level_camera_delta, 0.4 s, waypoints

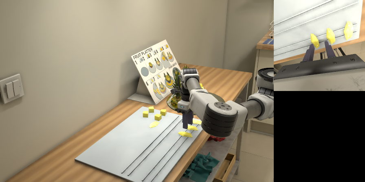R 199 652 1143, 0 100 0, 60 0 80, 36. Base. Camera 718, -2 39 92, 100 4 0

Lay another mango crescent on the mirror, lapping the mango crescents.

R489505486501490501500 B500500500
